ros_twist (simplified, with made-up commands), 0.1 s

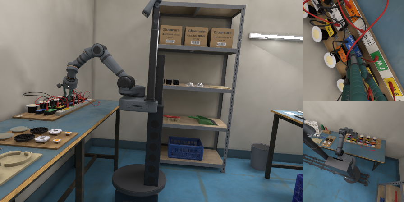R 604 -7 830, 32 -40 -86, -94 -23 -25, 24. Base. Camera -146 1584 1124, 5 -99 -16, -100 -6 6

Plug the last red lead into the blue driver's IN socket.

twist: {linear: {x: 0.000, y: 0.000, z: 0.000}, angular: {x: 0.00, y: 0.00, z: 0.00}}
gripper: {position: 0.024}
cmd_vel: {linear: {x: 0.000, y: 0.000}, angular: {z: 0.00}}
